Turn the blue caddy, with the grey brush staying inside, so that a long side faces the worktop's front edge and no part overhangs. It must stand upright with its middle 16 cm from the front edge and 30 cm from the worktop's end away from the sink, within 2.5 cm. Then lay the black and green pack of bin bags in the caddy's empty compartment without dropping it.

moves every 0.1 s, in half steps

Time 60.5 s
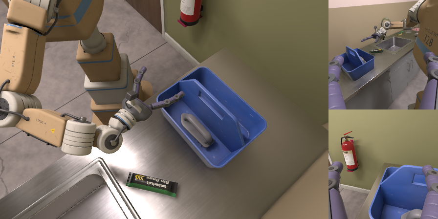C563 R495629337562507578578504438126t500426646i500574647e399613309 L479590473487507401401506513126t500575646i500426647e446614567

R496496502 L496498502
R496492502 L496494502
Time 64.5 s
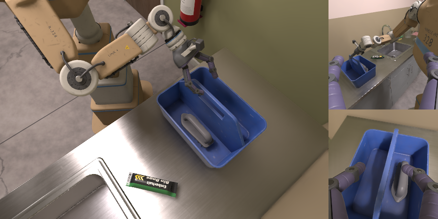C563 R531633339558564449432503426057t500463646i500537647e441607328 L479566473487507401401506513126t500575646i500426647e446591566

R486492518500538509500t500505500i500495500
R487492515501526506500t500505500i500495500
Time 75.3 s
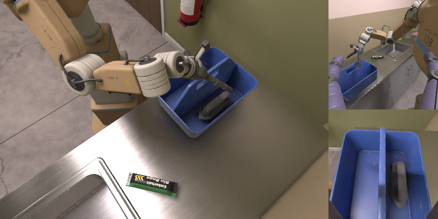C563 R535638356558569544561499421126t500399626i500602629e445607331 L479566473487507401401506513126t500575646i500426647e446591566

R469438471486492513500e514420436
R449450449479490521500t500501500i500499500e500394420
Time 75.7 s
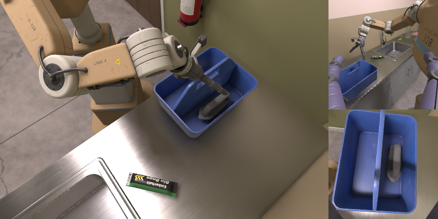C563 R525632344545582535566496425126t500401628i500600631e444589316 L479565473487507401401506513126t500575646i500426647e446591566

R425526420476488524500t500501501i500499500e481432460
R430530420474486525500t500503502i500497501e490440474
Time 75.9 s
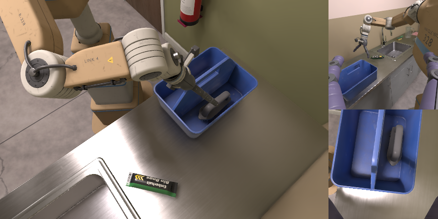C563 R517636335535589530570496429126t500401628i500600631e441582311 L479566473487507401401506513126t500575646i500426647e446591566

R433532419472486524500t500504503i500496502e496446482
R437534421469484523500t500501501i500501499e499456489
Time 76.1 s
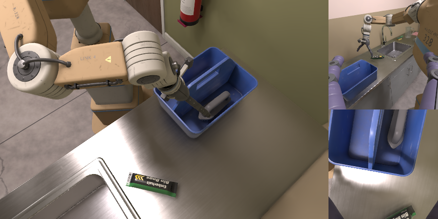C563 R510640326526594522574495433126t500403630i500597632e440576309 L479565473487507401401506513126t500575646i500426647e446591566

R436538420467484524500t500504503i500495503e504464494
R441540422467482524500t500503503i500495502e516476501
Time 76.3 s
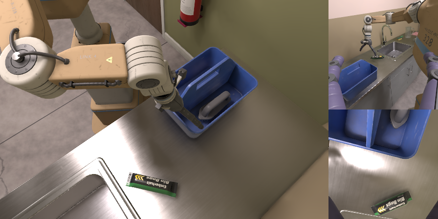C563 R504644317517598512579494439126t500405631i500596633e439571308 L479566473487507401401506513126t500575646i500426647e446591566

R444542418464480526500t500506504i500490506e521488508
R447546421463478524500t500501502i500499501e522498510
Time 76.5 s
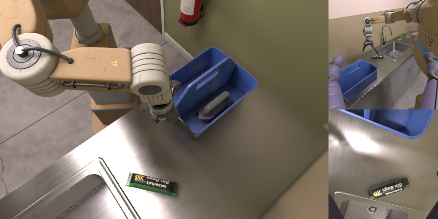C563 R498649308508600501584494446126t500408634i500591636e441570308 L479565473487507401401506513126t500575646i500426647e446591566

R451550424460478523500e525498510
R455552422458476524500t500503503i500497502e526502514
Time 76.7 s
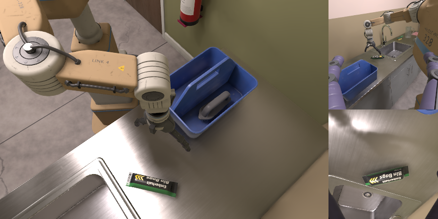C563 R493655299500599487589494454126t500407634i500592635e442569309 L479565473487507401401506513126t500575646i500426647e446591566

R461552421458474524500t500503502i500493504e531516519 L497498504
R467554425459472521500t500510505i500480509
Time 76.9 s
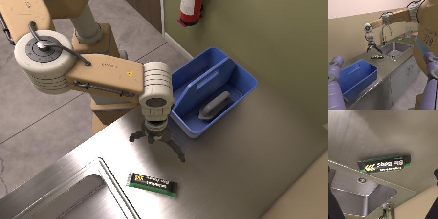C563 R489661289493596472593496464126t500410636i500587638e445570310 L479566473487507401401506513126t500575646i500426647e446591566

R473548438465474519500t500505503i500492504
R479540450469480514500t500511505i500485506
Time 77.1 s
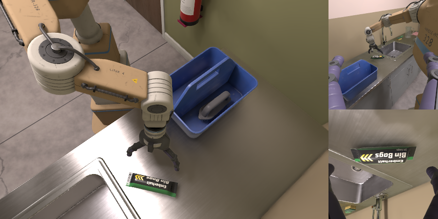C563 R486665282490591460596498472126t500415639i500578642e447573312 L479565473487507401401506513126t500575646i500426647e446591566

R487528467478486510500t500497499i500509496
R492516482486490507500
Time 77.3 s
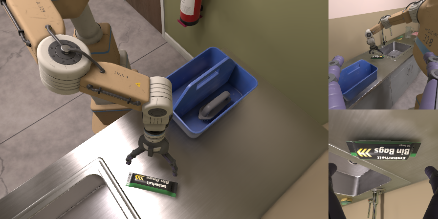C563 R485668279489588454597500477126t500416639i500580642e448576313 L479565473487507401401506513126t500575646i500426647e446591566

R495506494
hold
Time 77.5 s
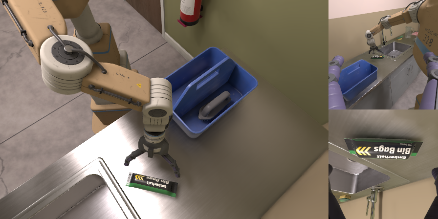C563 R485669278489587452598500478126t500412638i500586639e449577314 L479565473487507401401506513126t500575646i500426647e446591566

hold
hold
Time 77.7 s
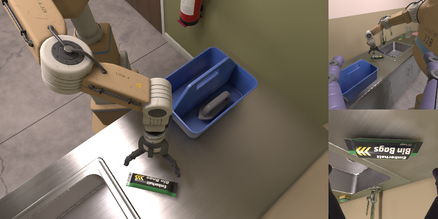C563 R485669278489587452598500478126t500412638i500587638e449577314 L479565473487507401401506513126t500575646i500426647e446591566

hold
hold
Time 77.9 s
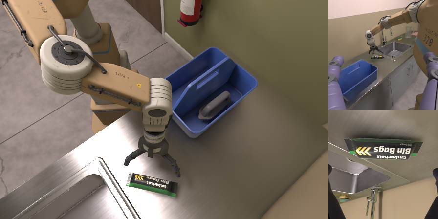C563 R485669278489587452598500478126t500412638i500587638e449577314 L479565473487507401401506513126t500575646i500426647e446591566

R497496504
R496498506
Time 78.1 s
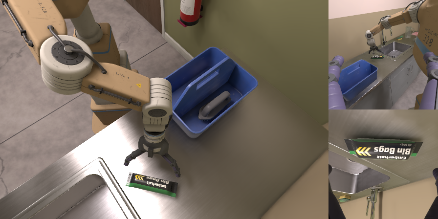C563 R485669278489587452598500478126t500412638i500587638e449577314 L479565473487507401401506513126t500575646i500426647e446591566

hold
R497496504
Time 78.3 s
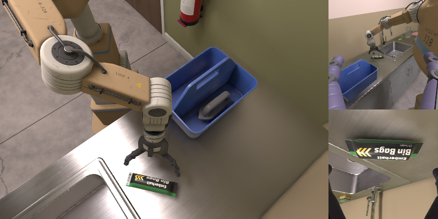C563 R485669279489587452598500478126t500412638i500587638e449577314 L479565473487507401401506513126t500575646i500426647e446591566

hold
hold
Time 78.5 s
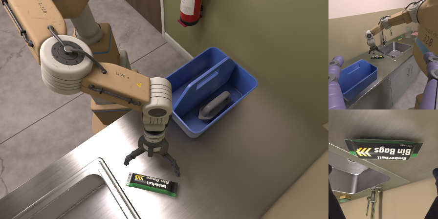C563 R485669279489587452598500478126t500412638i500587638e449577314 L479565473487507401401506513126t500575646i500426647e446591566

R497502499
R495510494
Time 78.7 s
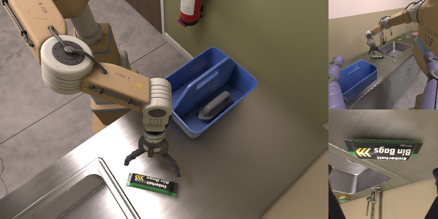C563 R485670278489587452598500478126t500412638i500587638e449577314 L479565473487507401401506513126t500575646i500426647e446591566

R494520487
R494530483t500501501
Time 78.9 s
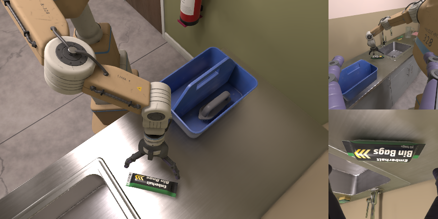C563 R485673276489587452598500478126t500412638i500587638e449578315 L479565473487507401401506513126t500575646i500426647e446591566

R492534482t500506503i500493503
R493534481t500503502i500498502
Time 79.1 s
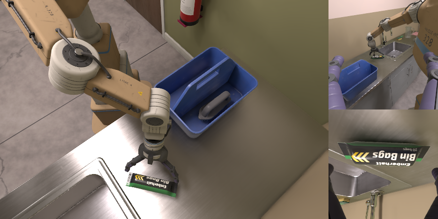C563 R484677274489587452598500478126t500415639i500584640e450581316 L479565473487507401401506513126t500575646i500426647e446591566

R493534481t500506503i500492504
R492534484t500502502i500499501
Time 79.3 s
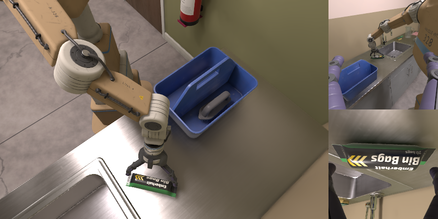C563 R484681272489587452598500478126t500417641i500582641e451584318 L479565473487507401401506513126t500575646i500426647e446591566

R494524487t500503502i500497502
R494514492t500502502
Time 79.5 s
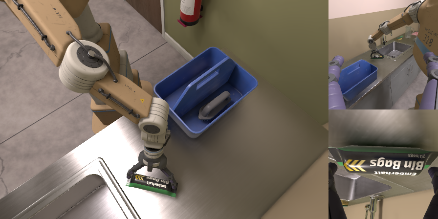C563 R483684270489587452598500478126t500419642i500581642e453587320 L479565473487507401401506513126t500575646i500426647e446591566

R496504497t500503502i500498502
Rt500501500i500499500
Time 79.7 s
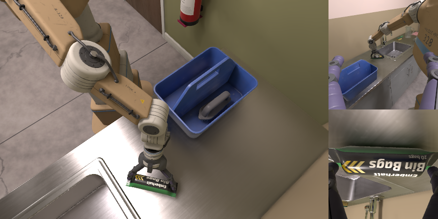C563 R483685270489587452598500478126t500420643i500580643e453588321 L479565473487507401401506513126t500575646i500426647e446591566

Rt500510504i500485506
Rt500501500i500498501
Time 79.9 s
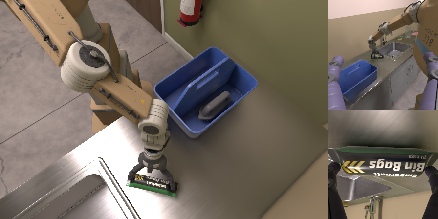C563 R483685270489587452598500478126t500425645i500574645e453588321 L479565473487507401401506513126t500575646i500426647e446591566

Rt500504502i500493503
Rt500505501i500487501
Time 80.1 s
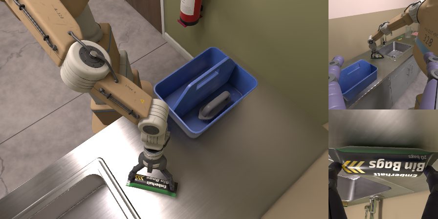C563 R483685270489587452598500478126t500425645i500573646e453588321 L479565473487507401401506513126t500575646i500426647e446591566

Rt500509501
Rt500508500i500500501
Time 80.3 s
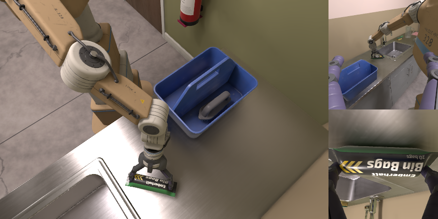C563 R483685270489587452598500478124t500427645i500568646e453588321 L479565473487507401401506513126t500575646i500426647e446591566

Rt500512504i500487504
Rt500520506i500467505
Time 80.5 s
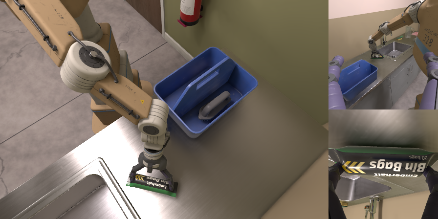C563 R483685270489587452598500478124t500430646i500571646e453588321 L479565473487507401401506513126t500575646i500426647e446591566

Rt500525506i500451503
Rt500526505i500454503
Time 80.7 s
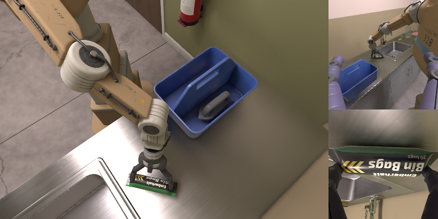C563 R484684270489587452598500478122t500429646i500568647e453588321 L479565473487507401401506513126t500575646i500426647e446591566

Rt500528504i500454501
Ri500455501
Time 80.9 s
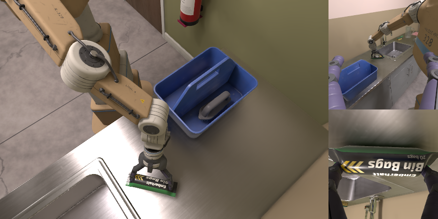C563 R484684270489587452598500478122t500429646i500568647e453588321 L479565473487507401401506513126t500575646i500426647e446591566

hold
hold
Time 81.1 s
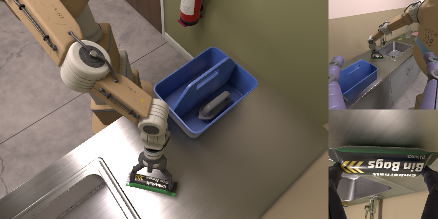C563 R483684270489587452598500478122t500429646i500568647e453588321 L479565473487507401401506513126t500575646i500426647e446591566

R496490502
R496482502
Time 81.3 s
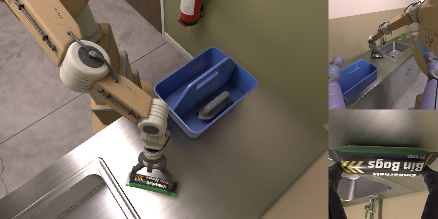C563 R483684270489587452598500478122t500429646i500568647e453587321 L479565473487507401401506513126t500575646i500426647e446591566

R496468502
R497456504
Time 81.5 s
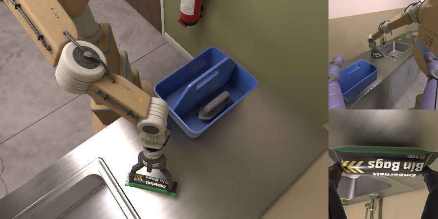C563 R483681270489587452598500478122t500429646i500568647e451585319 L479565472487507401401506513126t500575646i500426647e446591566

R497450504
R497452504
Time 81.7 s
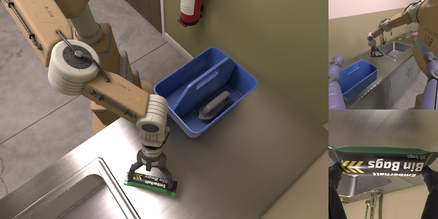C563 R483676270489587452598500478122t500429646i500568647e450582316 L479565473487507401401506513126t500575646i500426647e446591566

R497462504
R496474502
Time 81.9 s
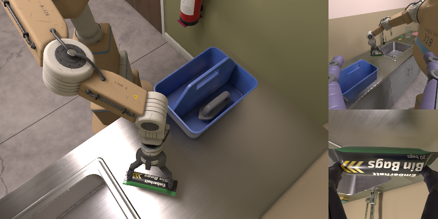C563 R483673270489587452598500478122t500429646i500568647e448579314 L479565473487507401401506513126t500575646i500426647e446591566

hold
hold
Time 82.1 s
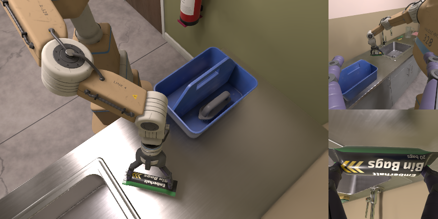C563 R483672270489587452598500478122t500429646i500568647e448579314 L479565473487507401401506513126t500575646i500426647e446591566

hold
R494488511500498500500
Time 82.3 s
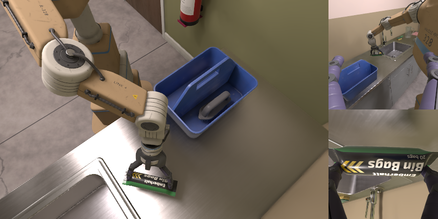C563 R483672270489587452598500478122t500429646i500568647e448579314 L479565473487507401401506513126t500575646i500426647e446591566

R491482524503496501500
R486470540505492502500
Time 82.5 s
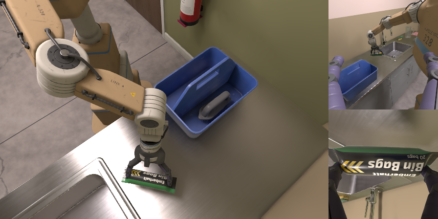C563 R482670273490588453598501480122t500429646i500568647e446577313 L479565473487507401401506513126t500575646i500426647e446591566

R481460558505488502500
R475450578508484503500e469466477
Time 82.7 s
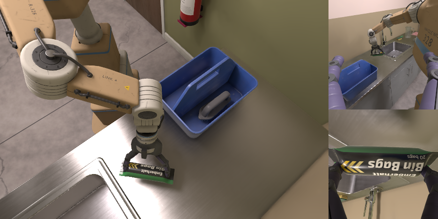C563 R480666280492588454599502485122t500429646i500568647e443575310 L479565473487507401401506514126t500575646i500426647e446591566

R473446594511480506500e476468482
R475446602514476507500e483474488
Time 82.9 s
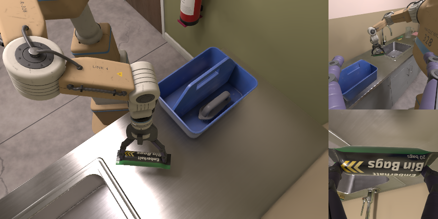C563 R478661290494590457600504494122t500429646i500568647e440571308 L479565473487507401401506514126t500575646i500426647e446591566

R479448605514474507500e497466493
R479450607516474506500e513454500
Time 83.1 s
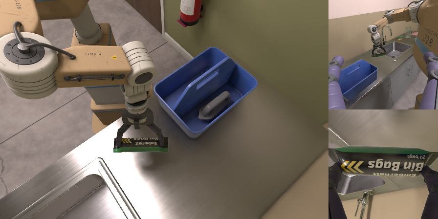C563 R476656301496592461600506504122t500429646i500568647e438568307 L479565473487507401401506514126t500575646i500426647e446591566

R482452608516474506500e527442505
R488456612514474507500e541448516 Le504498498
